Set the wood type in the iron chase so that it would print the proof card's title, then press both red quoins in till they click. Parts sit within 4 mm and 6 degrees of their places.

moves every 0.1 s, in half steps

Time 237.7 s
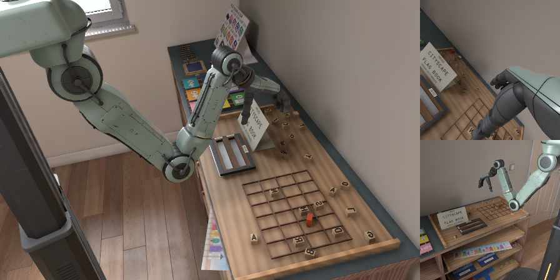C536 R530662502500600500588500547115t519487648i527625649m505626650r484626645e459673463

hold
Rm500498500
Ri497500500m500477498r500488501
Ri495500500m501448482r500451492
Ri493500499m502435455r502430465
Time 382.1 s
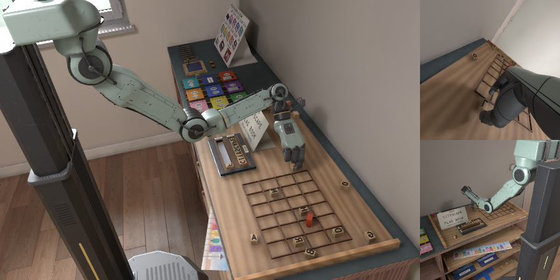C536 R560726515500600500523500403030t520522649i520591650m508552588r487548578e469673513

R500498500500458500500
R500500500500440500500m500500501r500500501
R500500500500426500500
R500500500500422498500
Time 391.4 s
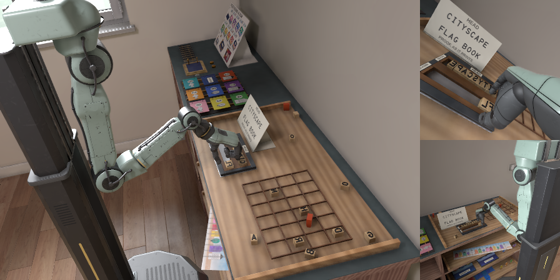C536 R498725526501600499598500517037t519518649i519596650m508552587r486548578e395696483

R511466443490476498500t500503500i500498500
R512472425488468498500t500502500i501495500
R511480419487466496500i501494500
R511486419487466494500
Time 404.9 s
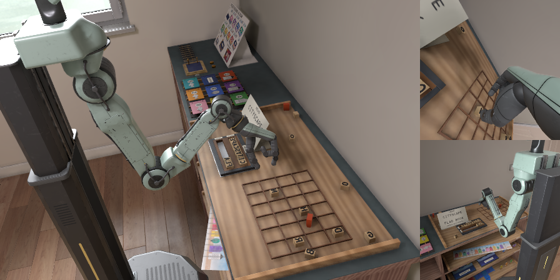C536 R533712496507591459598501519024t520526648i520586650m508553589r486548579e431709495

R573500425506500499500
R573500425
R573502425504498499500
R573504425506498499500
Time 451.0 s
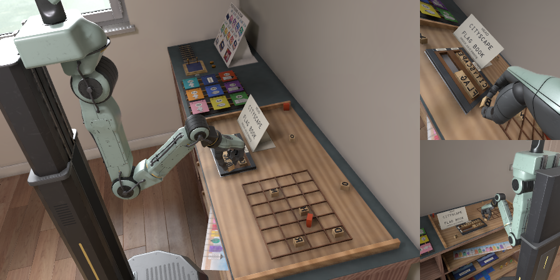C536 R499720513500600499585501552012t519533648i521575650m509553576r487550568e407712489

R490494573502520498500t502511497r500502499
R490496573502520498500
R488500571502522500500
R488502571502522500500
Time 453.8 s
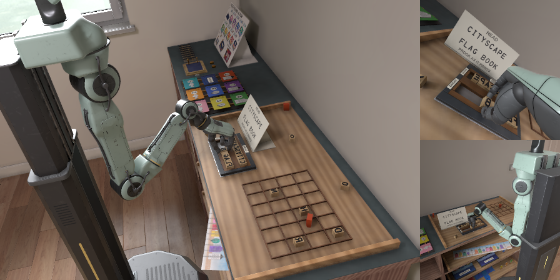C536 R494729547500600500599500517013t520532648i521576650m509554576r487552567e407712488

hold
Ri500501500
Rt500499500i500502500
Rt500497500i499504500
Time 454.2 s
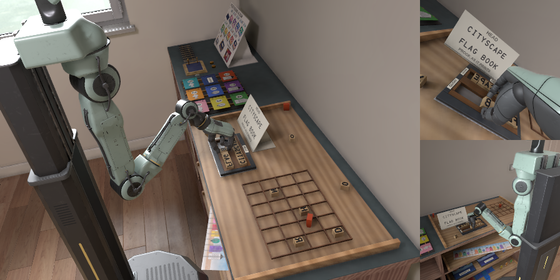C536 R494729547500600500599500517015t519531648i521577650m509554576r487552567e407712488

R500498500t500492500i498511500m500499504r500498504
R500490500t500490500i498516500m500500507r500499506
R502480500m500500507r500499506
R504462501t500497500i500505500m499500507r500499506
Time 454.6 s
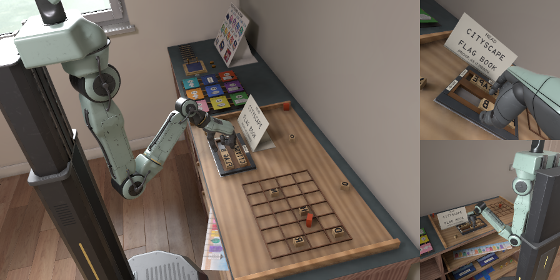C536 R494725547500600500599500517032t519521648i519592650m509553583r487551574e408712489

R506446501500496500500m499499506r500498505
R518426503500490500500i500498500m500499505r500498505
R532410505498482500500i500499500m500500503
R551410510498472500500m500500502
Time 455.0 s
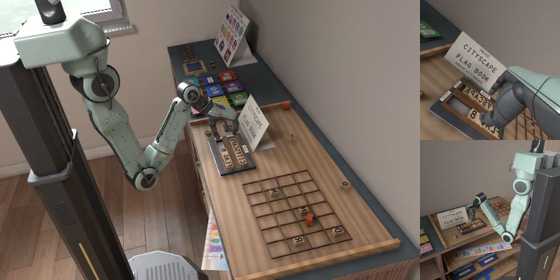C536 R499708548501600500596499527031t519521648i519591650m508552589r487548579e419711497

R567420513500464502500r500500501
R583436516500456502500
R592452517500452500500
R599468516500448500500
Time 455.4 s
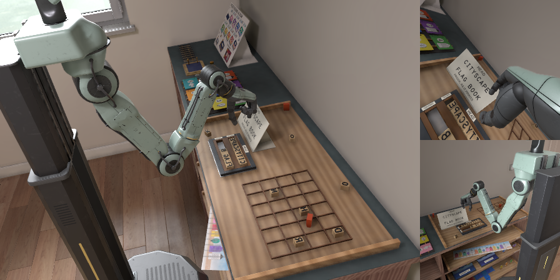C536 R518695551500600499581501558031t519521648i520591650m508552589r487548580e443704507

R601482517502446500500
R596496518502448498500
R590506517502452498500
R582516518502456498500
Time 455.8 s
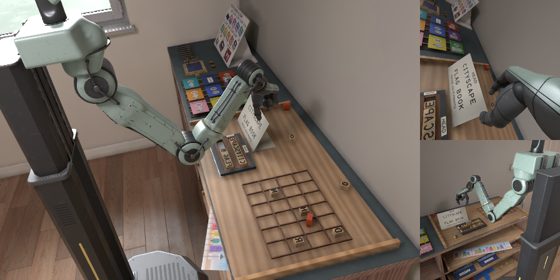C536 R539694555499600499552501585031t519521648i520591650m508552589r487548580e464694507

R574524516502460498500
R570530516502462498500
R563534512502466498500
R555540511500470498500
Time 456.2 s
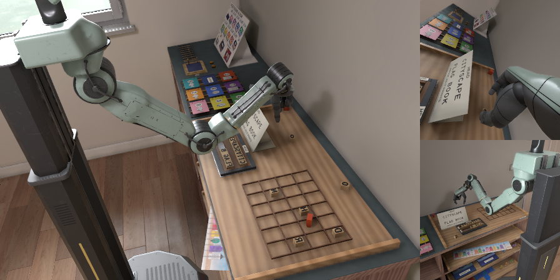C536 R554701558499600500526500597031t519521648i520591650m508552589r487548580e477684508

R551544510500474498500
R545548511500476498500
R537556510500480500500
R531564509500482500500
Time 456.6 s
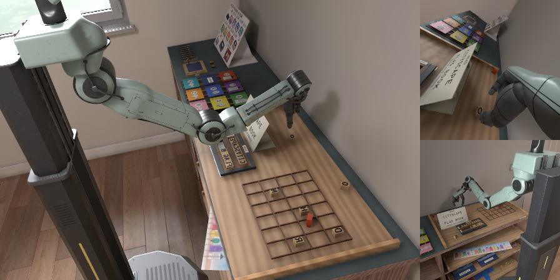C536 R564711560499600500508500600031t519521648i520591650m508552589r487548580e485675509

R525564506500486498500
R515564505500492498500
R506552503500496498500
R500528502
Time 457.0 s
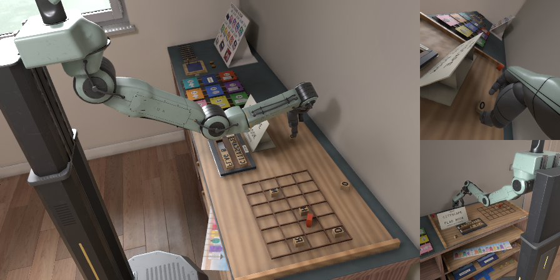C536 R567722560500600500502500600031t519521648i520591650m508552589r487548580e489670509

hold
hold
hold
hold
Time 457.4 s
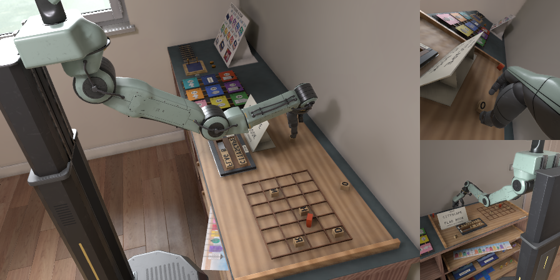C536 R567723561500600500502500600031t519521648i520591650m508552589r487548580e488671509

R500514500500498500500t500501500i500499500
R500526500500496500500t500504500i500495500
R500530500
R500526500t500504500i500495500
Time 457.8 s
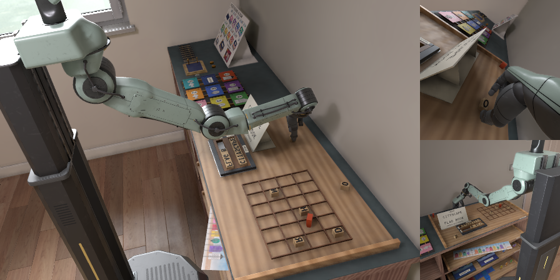C536 R567728561500600500500500600026t519525648i520587650m508552589r487548580e489670509

R500520500t500503500i500495500
R500512500t500503500i500495500
Rt500503500i500495500
Rt500503500i500495500
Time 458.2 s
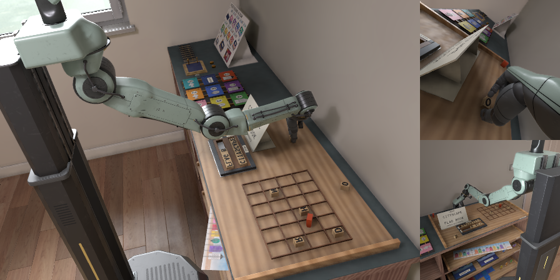C536 R567730561500600500500500600020t520528648i520582650m508552589r487548580e489670509

Rt500504500i501495500
Rt500504500i501495500
Rt500504500i501495500
Rt500504500i500495500
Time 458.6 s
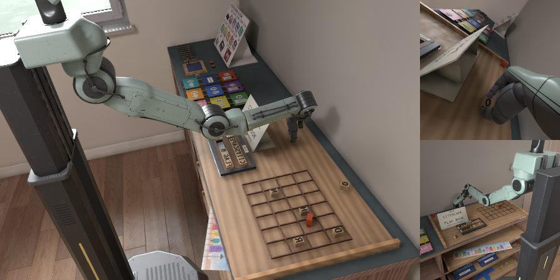C536 R567730561500600500500500600014t520532649i521577650m508552589r487548580e489670509

Rt500499500i500499500
Rt500504499i500496499m500500499r500500499
Rt500508498i501492497m500500496r500500496
Rt501512497i502489496
Ri502490497m500500496r500500496
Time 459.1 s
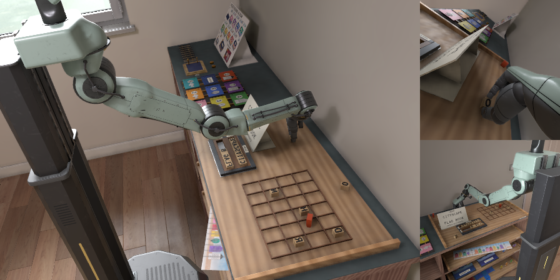C536 R567730561500600500500500600012t519532648i521575650m508552586r487548577e489670509

Rt501512498m500500496r500500497
Rm500500496r500500497
Rt501511498m500500496r500500497
Ri501489497m500500496r500501497
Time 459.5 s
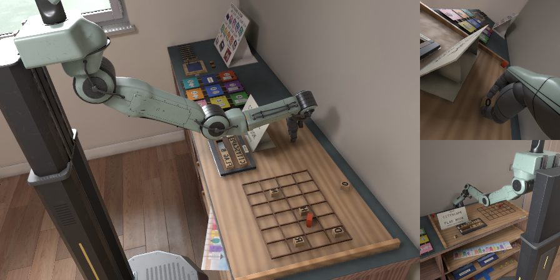C536 R567730561500600500500500600011t519533649i522575650m508553582r487549573e489670509

hold
Rm500500497r500501497
R500498500m500501497r500501497
R498484500
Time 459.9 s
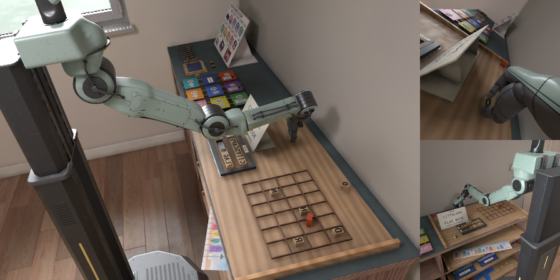C536 R567730561500600500500500600012t519533649i521575650m508553578r487550569e489670509

R498464500
R492440499500502498500m500501499r500502499
R488420500500506498500
R482418499498510498500
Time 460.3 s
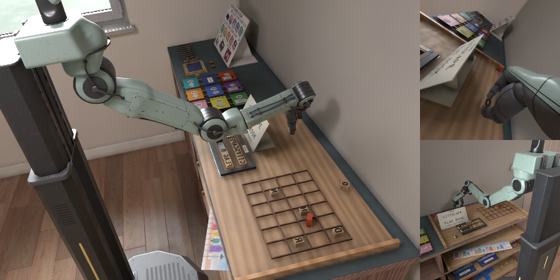C536 R565718560502600501502499600012t519533649i521575650m508554576r487552568e487673509

R474424498499514496500
R468430497499516494500
R464436496499518494500
R456442497499522494500
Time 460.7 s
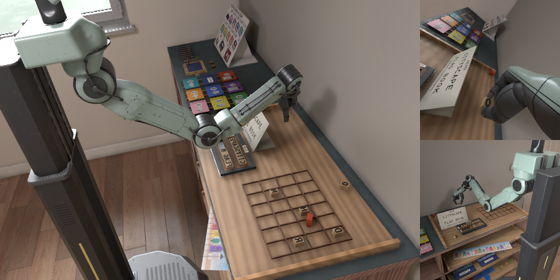C536 R559702560507600499514500599012t519533649i521575650m508554576r487552567e480680509

R452446496497524491500
R446452497497528493500
R438460496497534493500
R432468495497536493500
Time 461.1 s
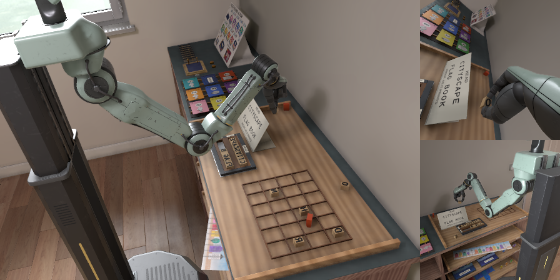C536 R547691559513599496536499593012t519533649i521575650m508554576r487552567e471688510

R422474493497540495500
R410482493496548497500
R402496494496554499500
R396510493499556504500
